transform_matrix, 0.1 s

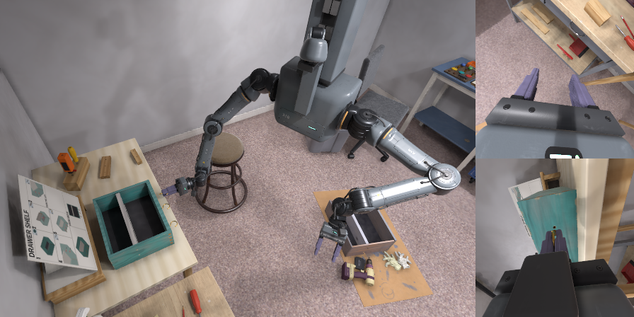R 541 -474 934, 91 -42 0, 0 0 -100, 7. L 451 362 1116, 63 13 -77, 21 -98 0, 60. Base. Camera 1126 345 2222, -58 -37 -72, -58 81 5
right matrix: -0.425 -0.002 0.905 0.541 -0.905 -0.001 -0.425 -0.474 0.002 -1.000 -0.001 0.934; gripper: 0.007
left matrix: 0.750 0.209 0.628 0.451 0.161 -0.978 0.133 0.362 0.642 0.002 -0.767 1.116; gripper: 0.060
base: 0.000 0.000 0.000

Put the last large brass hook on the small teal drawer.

right matrix: -0.417 -0.002 0.909 0.551 -0.909 -0.001 -0.417 -0.477 0.002 -1.000 -0.002 0.934; gripper: 0.000
